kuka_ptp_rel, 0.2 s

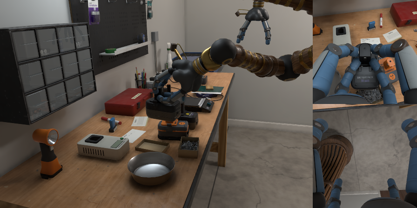R joints -15 105 81 119 76 91 -147, 456 -580 350, 5 0 -100, -75 -66 -4, 195, tips 0 -110 179, 109 0 179, 0 109 179, -109 0 179. L joints -60 61 87 126 -15 -86 70, 771 203 238, 81 -16 -57, 26 -77 59, 33, tips 0 28 177, 23 -5 176, 3 -24 177, -26 3 177. Torso joints 421. Camera 449 1108 520, 34 -88 -32, -94 -34 -5

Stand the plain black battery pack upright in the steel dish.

L: PTP_REL {A1 5.58, A2 -1.53, A3 0.64, A4 -0.61, A5 3.35, A6 -3.90, A7 -3.43}
L: GRIP(18.7)
